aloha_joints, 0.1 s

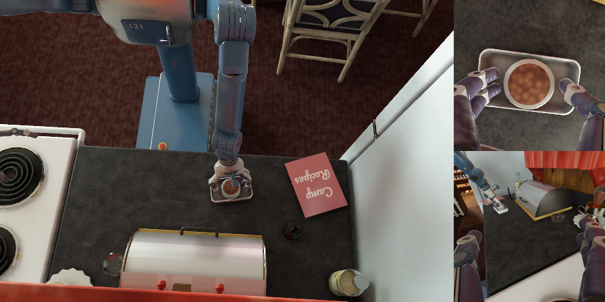R joints 134 49 76 47 -76 -33, 614 -335 207, 38 91 -19, 92 -40 -5, 126, tips 0 -75 146, 12 74 147, -12 74 147. L joints 134 10 100 147 16 -53, 624 295 28, 33 8 -94, 26 -97 1, 79, tips 0 49 145, 12 -47 147, -12 -47 146. Torso joints 755. Camera 948 289 1196, -36 -1 -93, -6 100 1
[2.344, 0.170, 1.739, 2.562, 0.273, -0.918, 0.63, 0.000, 0.049, 0.145, 0.012, -0.047, 0.147, -0.012, -0.047, 0.146, 2.343, 0.852, 1.330, 0.821, -1.322, -0.574, 1.00, 0.000, -0.075, 0.146, 0.012, 0.074, 0.147, -0.012, 0.074, 0.147, 0.755]

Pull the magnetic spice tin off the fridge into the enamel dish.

[2.387, 0.168, 1.745, 2.607, 0.307, -0.962, 0.63, 0.000, 0.049, 0.145, 0.012, -0.047, 0.147, -0.012, -0.047, 0.146, 2.343, 0.853, 1.331, 0.821, -1.322, -0.575, 1.00, 0.000, -0.075, 0.146, 0.012, 0.074, 0.147, -0.012, 0.074, 0.147, 0.755]
